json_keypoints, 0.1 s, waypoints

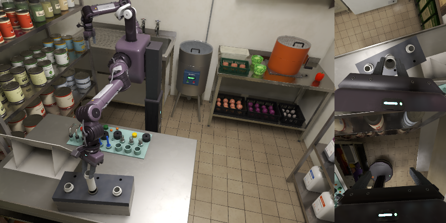R 484 -241 354, 0 0 -100, 0 -100 0, 110. L -18 878 276, 12 32 -94, 93 -37 0, 32. Base. Camera -417 1387 1109, 11 -77 -63, -98 -18 6
{"right": {"points": [484.2, -241.2, 474.2, 484.0, -176.4, 354.1, 484.0, -306.4, 354.3]}, "left": {"points": [-32.8, 839.3, 388.6, 6.2, 868.0, 275.8, -42.3, 887.4, 276.0]}, "base": [0.0, 0.0, 0.000]}

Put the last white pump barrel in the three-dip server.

{"right": {"points": [483.2, -242.0, 474.5, 483.1, -177.0, 354.5, 483.1, -307.0, 354.5]}, "left": {"points": [-33.2, 839.8, 372.7, 4.6, 868.6, 260.0, -39.3, 886.6, 259.8]}}
